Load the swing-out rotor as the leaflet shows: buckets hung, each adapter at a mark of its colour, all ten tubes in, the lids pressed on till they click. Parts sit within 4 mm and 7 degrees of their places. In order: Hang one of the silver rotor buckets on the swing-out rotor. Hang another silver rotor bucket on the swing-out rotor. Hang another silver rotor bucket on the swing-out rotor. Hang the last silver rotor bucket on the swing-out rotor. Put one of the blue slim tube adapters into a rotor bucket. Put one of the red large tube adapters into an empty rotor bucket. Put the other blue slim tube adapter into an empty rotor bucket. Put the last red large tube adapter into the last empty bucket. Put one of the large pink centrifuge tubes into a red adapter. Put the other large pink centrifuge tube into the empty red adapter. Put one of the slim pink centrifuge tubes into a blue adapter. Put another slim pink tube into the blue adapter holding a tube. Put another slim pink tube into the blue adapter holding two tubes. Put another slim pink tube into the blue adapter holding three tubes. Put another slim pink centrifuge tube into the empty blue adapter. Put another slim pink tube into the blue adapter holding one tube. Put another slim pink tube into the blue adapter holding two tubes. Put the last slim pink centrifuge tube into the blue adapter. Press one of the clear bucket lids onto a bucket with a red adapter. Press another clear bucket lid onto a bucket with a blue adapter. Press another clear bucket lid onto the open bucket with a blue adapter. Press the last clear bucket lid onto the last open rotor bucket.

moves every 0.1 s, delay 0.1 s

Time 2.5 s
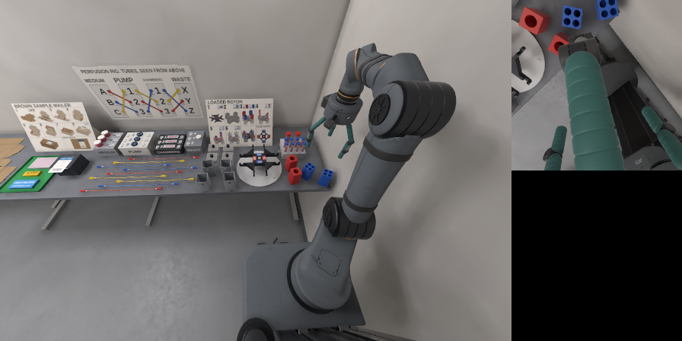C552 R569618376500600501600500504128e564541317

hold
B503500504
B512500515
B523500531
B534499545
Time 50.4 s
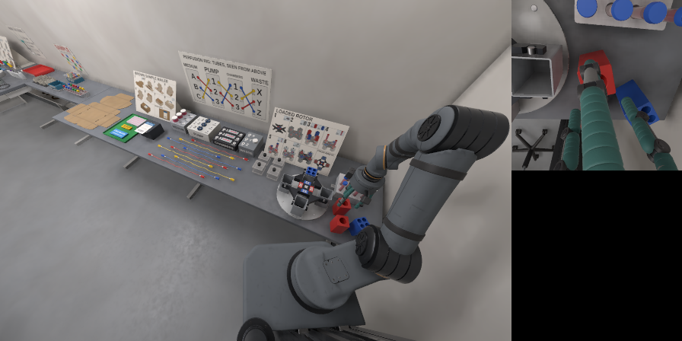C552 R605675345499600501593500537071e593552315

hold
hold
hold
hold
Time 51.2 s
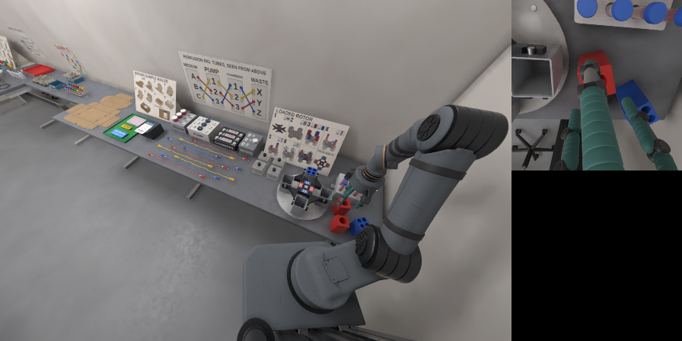C552 R605675345500600501593500537071e593552315

R502516500
R501514500500500500480
R500509500
R500504501
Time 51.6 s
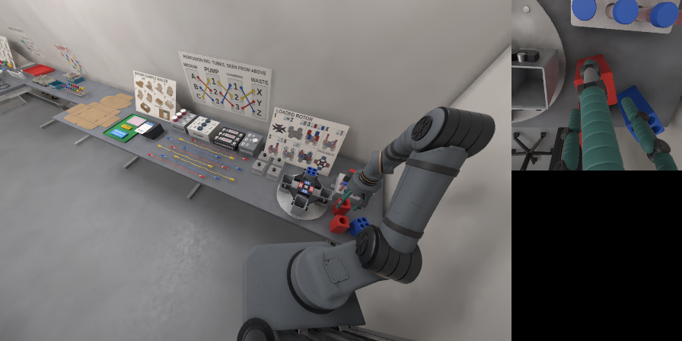C552 R606681345500600501593499536070e595555319

R500502500
hold
hold
hold
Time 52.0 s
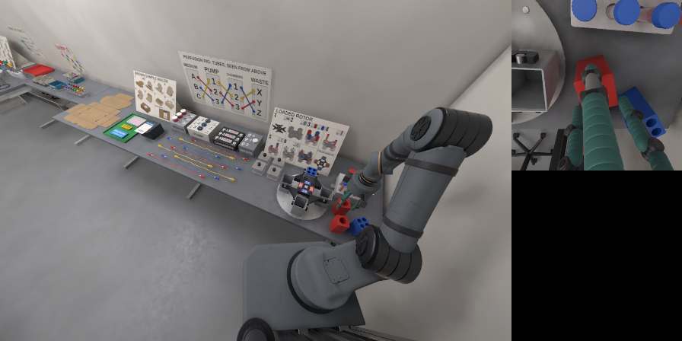C552 R606682346500600501593499536059e595556320

R500501500500500500490
hold
hold
hold
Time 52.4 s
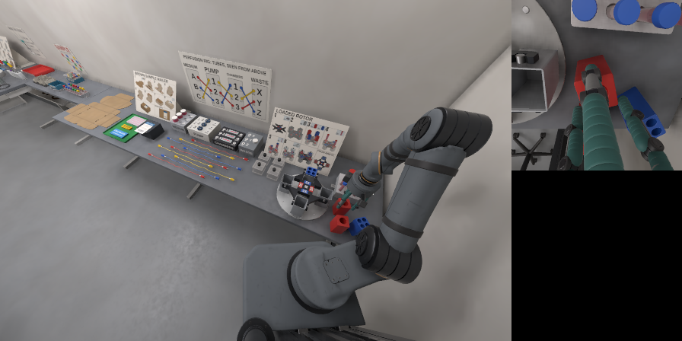C552 R606682346500600501593499536059e595556320

hold
hold
hold
R500490500
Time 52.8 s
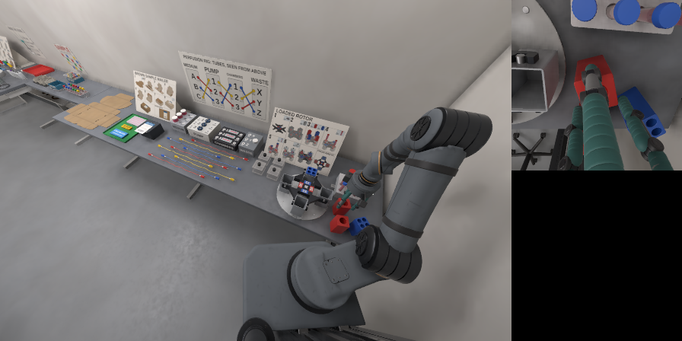C552 R606682346500600501593499536059e595556320

R500477500
R500464499
R499457500
R495455503
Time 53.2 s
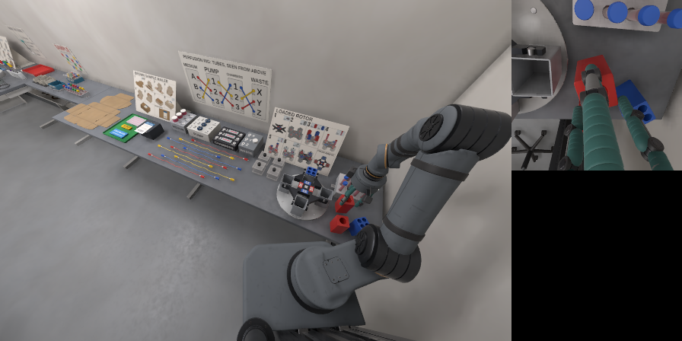C552 R606671345500600501593499536059e593551314

R490457506500501500500
R483466510500506500500e486491485
R476476514500511500500
R470488518499515500500
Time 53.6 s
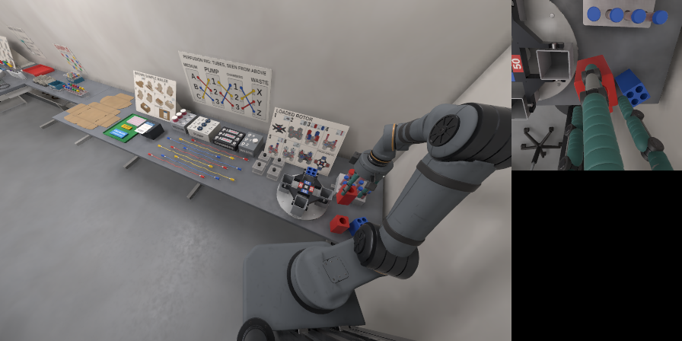C552 R600654348501600501595499531059e586544304

R466496521499517500500
R470501519500514500500
R477502513501510500500
R489501506501505501500
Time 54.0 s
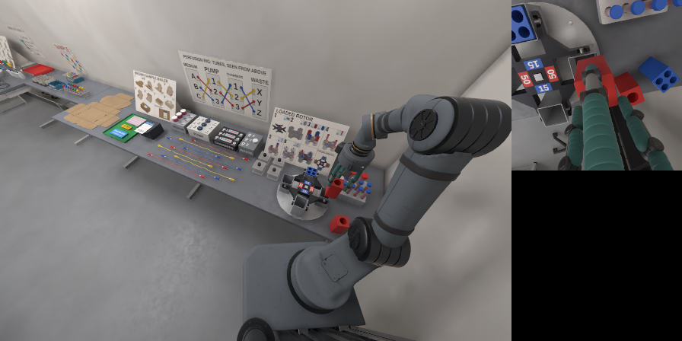C552 R588653356501600500600499510059e580544308

hold
R500499500
hold
hold
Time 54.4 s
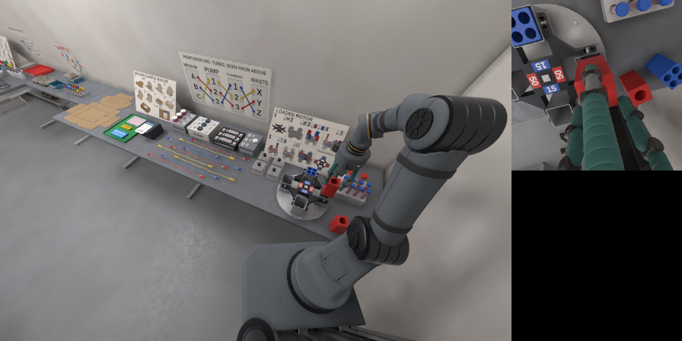C552 R585653357500600501600500507059e578544310

hold
hold
R500503501499500500500
R500507501
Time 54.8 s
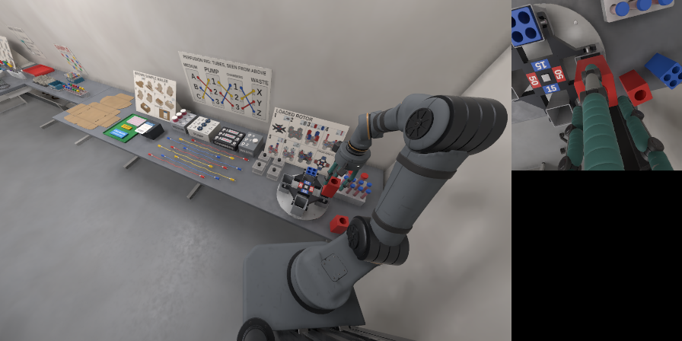C552 R585653357500600501600500507059e578544310

R500512500
R500517500
R500525500
R500532500
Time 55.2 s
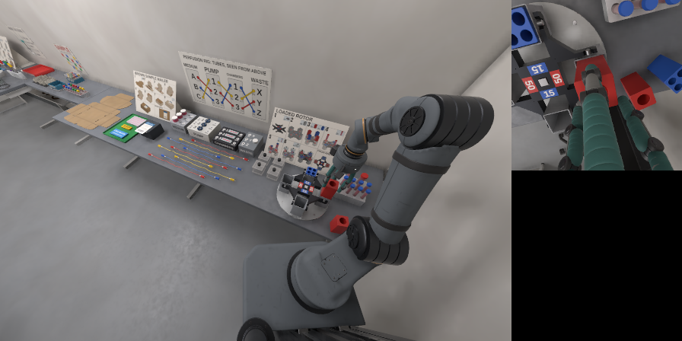C552 R586659357500600500600500507059e579545314

R500533500
R500529499
R500522499
R500515499
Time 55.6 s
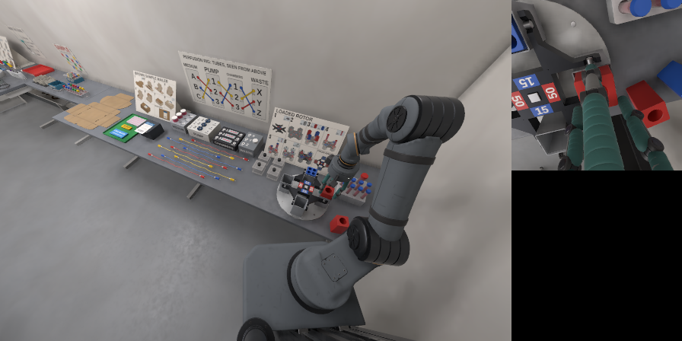C552 R585673357500600500600500507059e580551323

R500508500
hold
R500499500
hold
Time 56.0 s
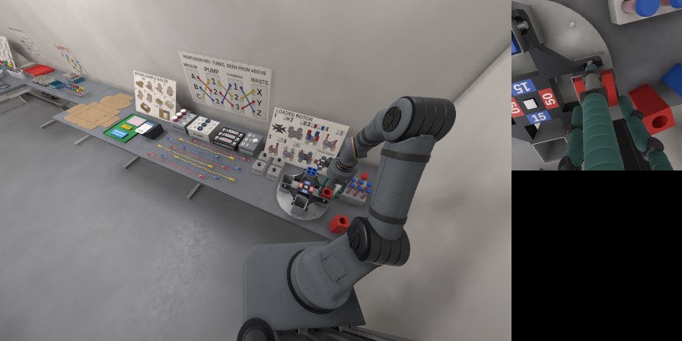C552 R585676357500600500600500507059e581553326

hold
hold
hold
hold
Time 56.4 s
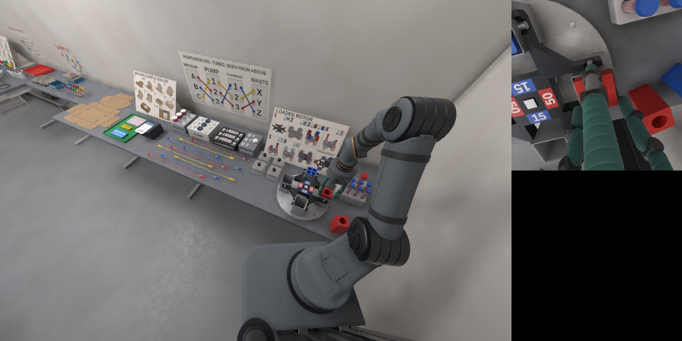C552 R586676357500600500600500507059e581553326

hold
hold
R500500500500500500512
hold
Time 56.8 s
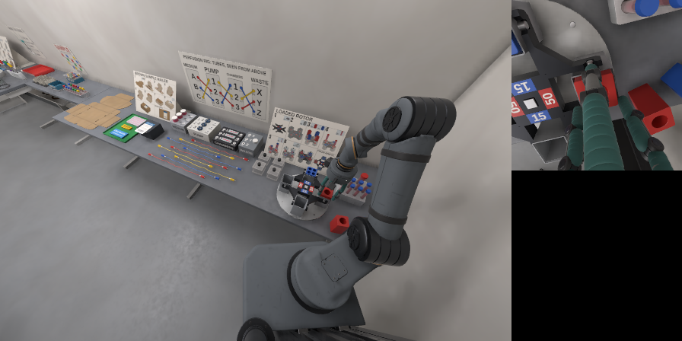C552 R586676357500600500600500507059e581553326

hold
hold
R501496499
R502486498
